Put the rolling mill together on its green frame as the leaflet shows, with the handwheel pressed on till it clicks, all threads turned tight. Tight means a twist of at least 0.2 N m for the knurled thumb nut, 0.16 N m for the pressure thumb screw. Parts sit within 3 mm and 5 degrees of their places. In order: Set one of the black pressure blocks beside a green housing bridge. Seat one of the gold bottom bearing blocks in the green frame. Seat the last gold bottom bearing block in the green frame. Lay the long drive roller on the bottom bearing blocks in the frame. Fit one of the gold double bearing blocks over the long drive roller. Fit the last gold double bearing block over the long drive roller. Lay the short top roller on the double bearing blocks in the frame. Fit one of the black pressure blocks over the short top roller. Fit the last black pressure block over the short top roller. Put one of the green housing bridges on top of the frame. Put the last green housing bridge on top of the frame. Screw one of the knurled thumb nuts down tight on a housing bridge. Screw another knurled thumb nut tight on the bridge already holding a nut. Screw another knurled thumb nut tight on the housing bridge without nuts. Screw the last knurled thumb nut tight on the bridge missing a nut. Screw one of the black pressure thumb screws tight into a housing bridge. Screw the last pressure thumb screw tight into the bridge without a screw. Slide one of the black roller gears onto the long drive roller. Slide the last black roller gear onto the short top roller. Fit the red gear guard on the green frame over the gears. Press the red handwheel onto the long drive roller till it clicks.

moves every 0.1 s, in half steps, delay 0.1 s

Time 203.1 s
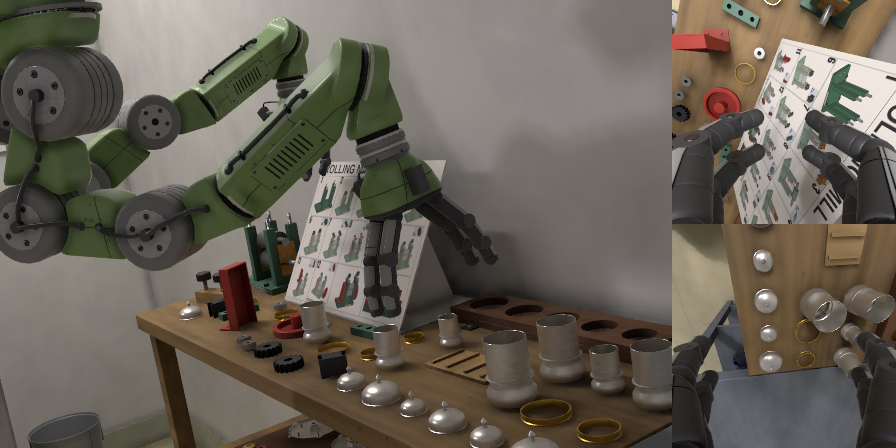C510 R520564495520598495584486552126t518426647i518574647m482574647r482426647e441538515 L481543665500600501558499582036t519526647i518474646m482474647r482526646e416506633

L523500399498480499500e506504456
L519500397497480501500e506502456
L516498395497480501500e506502456
L513500395500480500500e504504455
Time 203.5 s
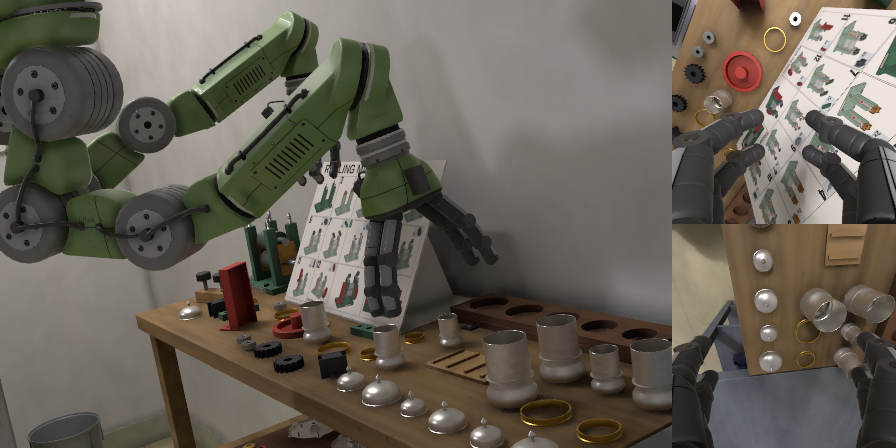C510 R520564495520598495584486552126t518426647i518574647m482574647r482426647e441538515 L487543642500600501545500589036t519526647i518474646m482474647r482526646e417507622

L510498396498480499500e503504456
L506498395497480501500e502500458
L503498396497480501500e500500457
L500500396500480500500e500500457
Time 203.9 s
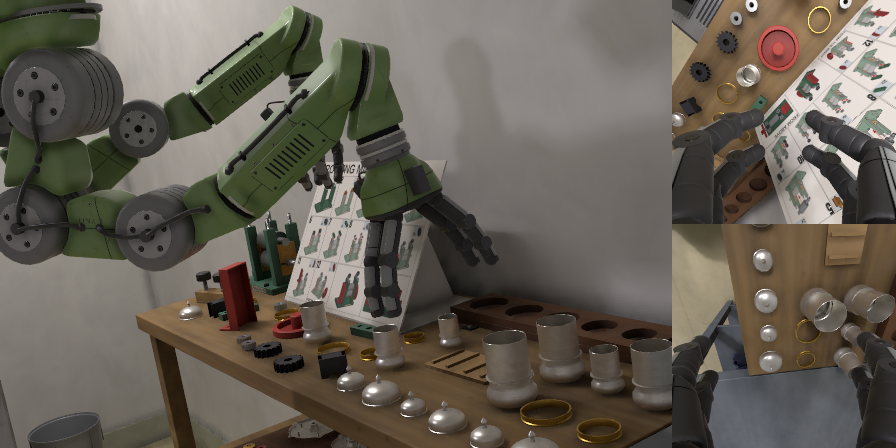C510 R520564495520598495584486552126t518426647i518574647m482574647r482426647e441538515 L489543619500600501531499595036t519526647i518474646m482474647r482526646e417508613

L496500396500480500500e500502457
L494498395498482499500e501500460
L492498395497482501500e501500460
L489498396497482501500e502498458
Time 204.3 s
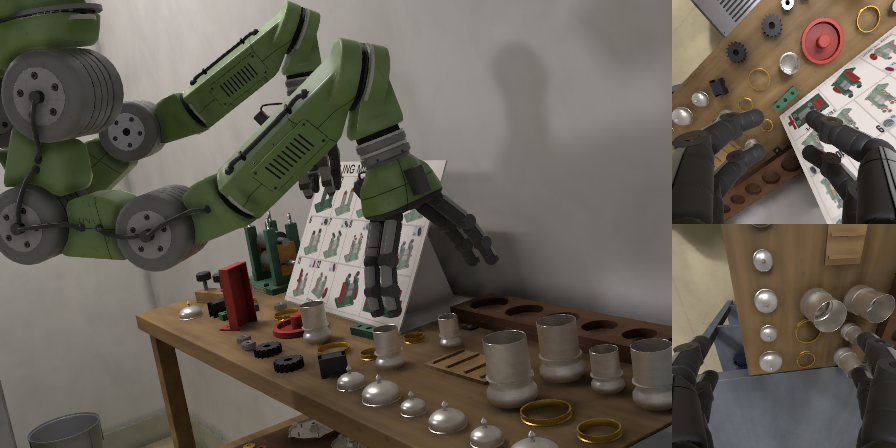C510 R520564495520598495584486552126t518426647i518574647m482574647r482426647e441538515 L489543596500600501517499599036t519526647i518474646m482474647r482526646e417508603

Re503498499 L486500396498482499500e500502457
L482500398498482499500e499500458
L482506406498484499500e498500460
Re500498500 L484514414498486499500e500508464
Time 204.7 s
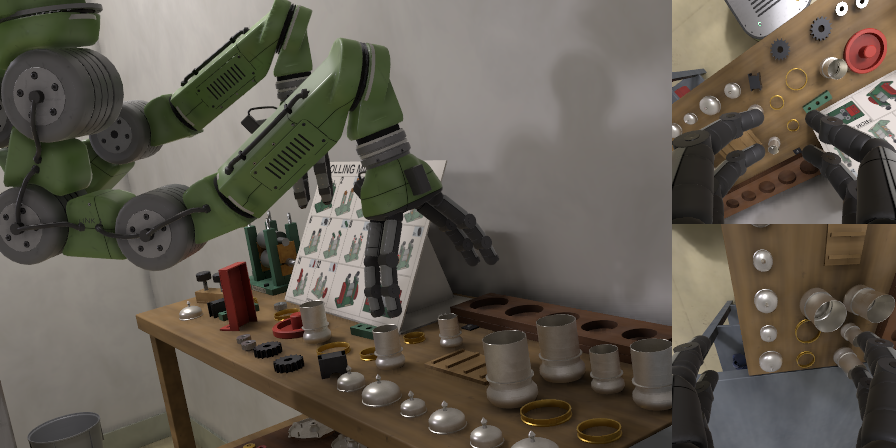C510 R520564495520598495584485552126t518426647i518574647m482574647r482426647e441537515 L486544574500600501503499600036t519526647i518474646m482474647r482526646e416508594

L485536429500488500500
L487556445500490500500
L490578462497492501500
L493594478
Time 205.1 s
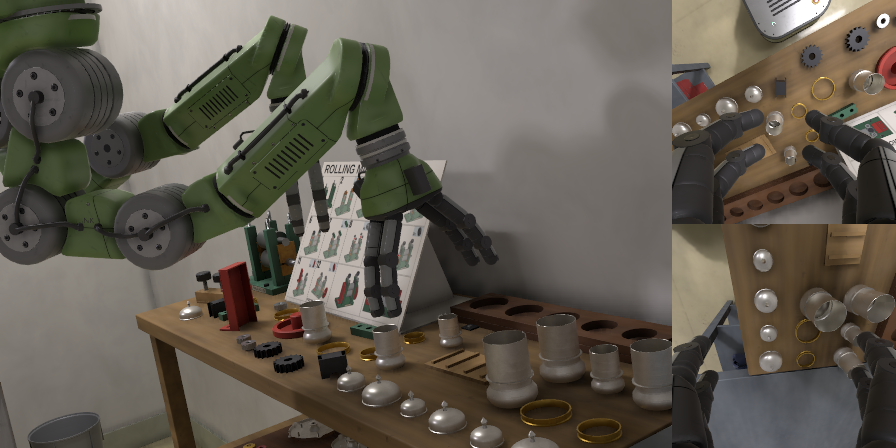C510 R520564495520598495584485552126t518426647i518574647m482574647r482426647e441537515 L484553559500600501494499600036t519526647i518474646m482474647r482526646e416513587

L494604491
L495604497
L497602501
L497600501
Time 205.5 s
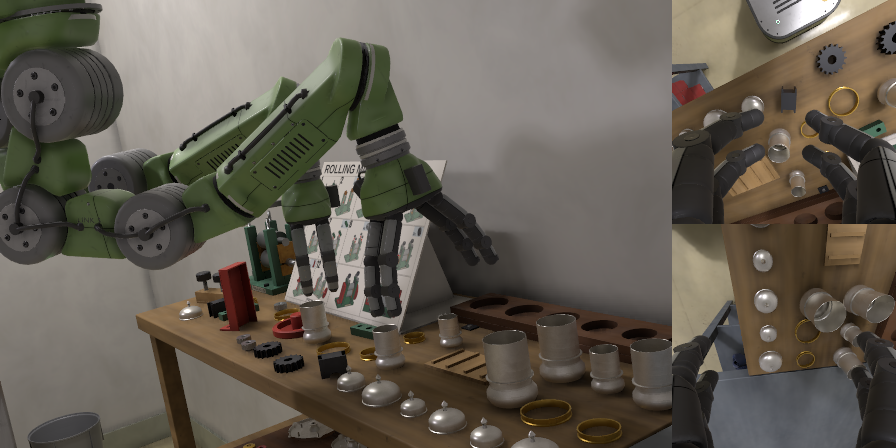C510 R520564495520598495584485552126t518426647i518574647m482574647r482426647e441537515 L483575557499600500493500600036t519526647i518474646m482474647r482526647e414527586

L497582501
L496560502499500497500
L498532503
hold
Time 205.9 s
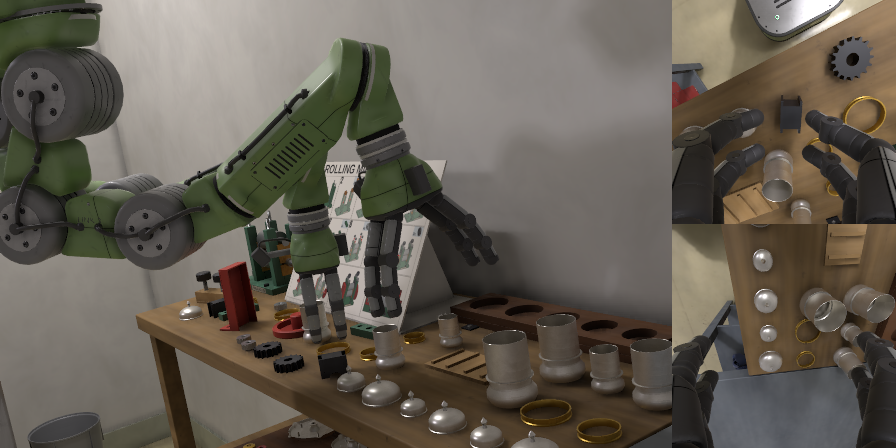C510 R520564495520598495584485552126t518426647i518574647m482574647r482426647e441537515 L483592557499600500493500600036t519526647i518474646m482474647r482526647e413537587

hold
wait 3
L496500502
hold
L498500503
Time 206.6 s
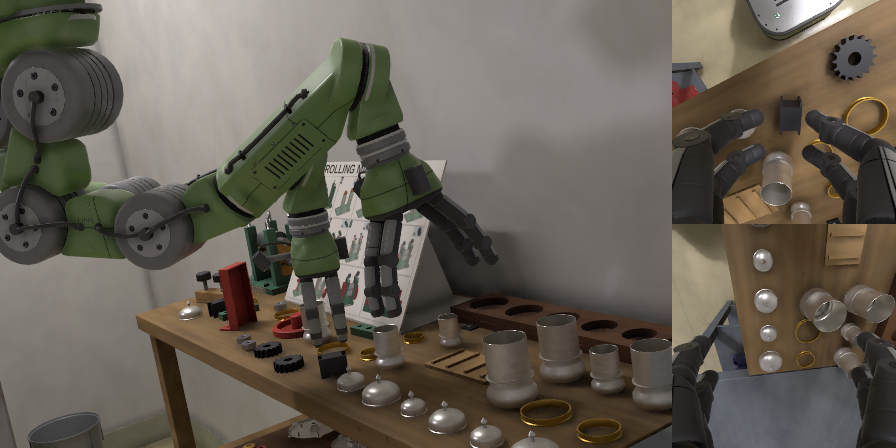C510 R520564495520598495584485552126t518426647i518574647m482574647r482426647e441537515 L483592557500600500493500600036t519526647i518474646m482474647r482526647e412538587

hold
hold
hold
L495514507
L492528512
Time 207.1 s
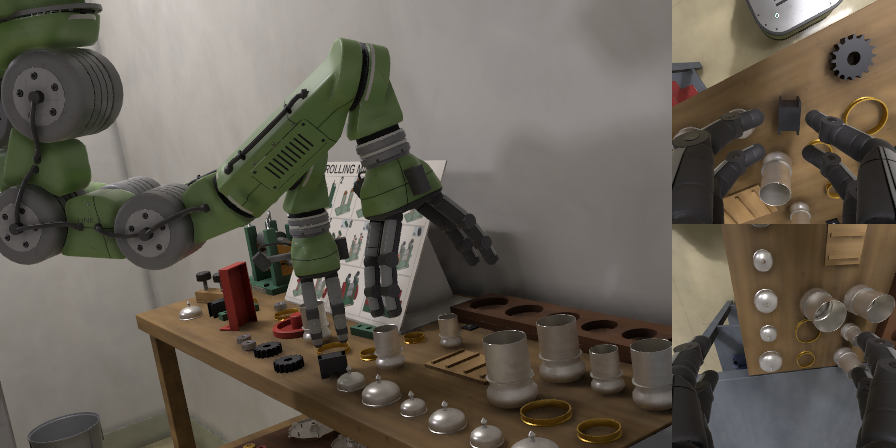C510 R520564495520598495584485552126t518426647i518574647m482574647r482426647e441537515 L483592558500600500493500600036t519526647i518474646m482474647r482526647e412538587

L493536510
L497534505
L499528502
L497520501t500496500i500502500m500503500r500497500
